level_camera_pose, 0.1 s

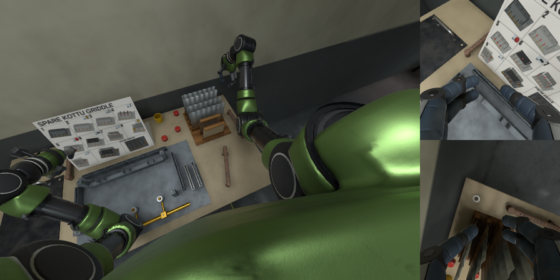R 98 565 699, 0 100 0, 77 0 -64, 34, tips 0 -26 145, 12 25 147, -12 25 147. L -558 513 184, -47 83 31, 48 -5 88, 30, tips 0 24 146, 12 -23 147, -12 -23 147. Base. Camera 770, 0 88 48, 100 0 0
R524641425500600500577500436034t500500500i500500500m500500500 L361628296453583531548495588030t500500500i500500500m500500500 B500500500

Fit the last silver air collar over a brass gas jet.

R521657430500600500561500421035 Li500500499m500500499
